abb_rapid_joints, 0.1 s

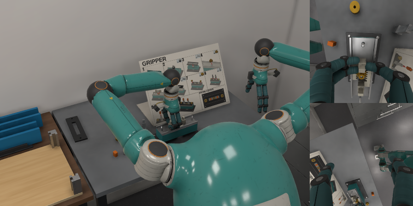R joints 101 109 -38 131 124 -103 -114, 336 -313 188, -1 0 -100, -98 18 1, 126, tips 0 -75 146, 12 74 147, -12 74 147. L joints 129 49 -83 109 -74 84 93, 432 22 72, -4 0 -100, 99 11 -4, 10, tips 0 16 129, 12 -12 131, -12 -12 130. Torso joints 344. Base. Camera -696 543 1060, 76 -30 -57, -37 -93 0
T_ROB_R: MoveAbsJ [100.9,109.0,-37.7,130.5,123.9,-103.0,-113.9], vmax, fine, tool0;
T_ROB_R: g_MoveTo 126.1;
T_ROB_R: Set_thumb [0.0,-74.9,145.6];
T_ROB_R: Set_index [11.5,73.7,146.7];
T_ROB_R: Set_middle [-11.5,73.6,146.7];
T_ROB_L: MoveAbsJ [129.3,49.2,-82.6,109.0,-74.2,84.2,93.1], vmax, fine, tool0;
T_ROB_L: g_MoveTo 10.4;
T_ROB_L: Set_thumb [0.0,15.8,128.8];
T_ROB_L: Set_index [11.5,-11.6,130.5];
T_ROB_L: Set_middle [-11.5,-11.7,130.4];
Set_torso [344.1];
Set_base [0.0,0.0,0.0];

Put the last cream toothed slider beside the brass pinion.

T_ROB_R: Set_index [11.5,73.6,146.8];
T_ROB_L: g_MoveTo 12.9;
T_ROB_L: Set_thumb [0.0,17.8,128.8];
T_ROB_L: Set_index [11.5,-13.6,130.5];
T_ROB_L: Set_middle [-11.5,-13.7,130.4];
Set_base [0.1,0.1,0.0];
